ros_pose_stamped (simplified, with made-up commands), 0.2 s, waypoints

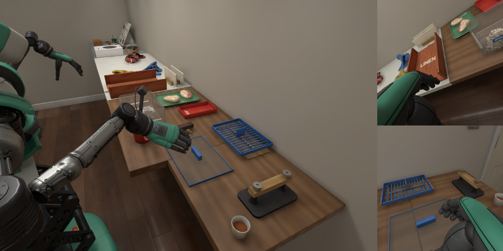R 482 -355 132, 50 33 -80, 55 -84 0, 78, tips 15 0 125, 21 93 125, 4 94 126, -12 94 122, -28 95 107. L 345 392 202, 0 0 -100, -100 0 0, 96, tips 15 12 123, 21 -106 124, 4 -106 125, -13 -107 122, -28 -104 102. Base. Camera 132 -839 560, 55 64 -53, 76 -65 0
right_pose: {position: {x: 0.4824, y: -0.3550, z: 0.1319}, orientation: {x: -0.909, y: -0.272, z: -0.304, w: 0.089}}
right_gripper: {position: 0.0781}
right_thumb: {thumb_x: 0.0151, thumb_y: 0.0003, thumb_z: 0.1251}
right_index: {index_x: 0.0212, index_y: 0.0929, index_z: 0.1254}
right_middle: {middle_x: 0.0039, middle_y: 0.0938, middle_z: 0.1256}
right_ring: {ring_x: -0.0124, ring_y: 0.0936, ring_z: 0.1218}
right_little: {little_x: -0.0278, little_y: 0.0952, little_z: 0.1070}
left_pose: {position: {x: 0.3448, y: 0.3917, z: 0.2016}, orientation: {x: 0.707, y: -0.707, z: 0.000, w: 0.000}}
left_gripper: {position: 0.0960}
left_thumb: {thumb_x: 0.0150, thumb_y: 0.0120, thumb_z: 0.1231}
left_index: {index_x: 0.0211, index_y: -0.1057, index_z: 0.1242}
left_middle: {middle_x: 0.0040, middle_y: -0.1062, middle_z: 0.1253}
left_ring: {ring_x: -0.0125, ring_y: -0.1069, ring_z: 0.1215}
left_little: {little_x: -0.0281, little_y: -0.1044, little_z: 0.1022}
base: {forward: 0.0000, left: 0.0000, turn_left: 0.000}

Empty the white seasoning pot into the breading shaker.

right_pose: {position: {x: 0.4778, y: -0.4204, z: 0.1324}, orientation: {x: -0.938, y: -0.150, z: -0.309, w: 0.048}}
right_gripper: {position: 0.0766}
right_thumb: {thumb_x: 0.0150, thumb_y: 0.0007, thumb_z: 0.1246}
right_index: {index_x: 0.0207, index_y: 0.0934, index_z: 0.1255}
right_middle: {middle_x: 0.0039, middle_y: 0.0931, middle_z: 0.1256}
right_ring: {ring_x: -0.0124, ring_y: 0.0943, ring_z: 0.1218}
right_little: {little_x: -0.0274, little_y: 0.0955, little_z: 0.1069}
left_pose: {position: {x: 0.3453, y: 0.3918, z: 0.2022}, orientation: {x: 0.707, y: -0.707, z: 0.000, w: 0.000}}
base: {forward: 0.0000, left: 0.0002, turn_left: 0.000}
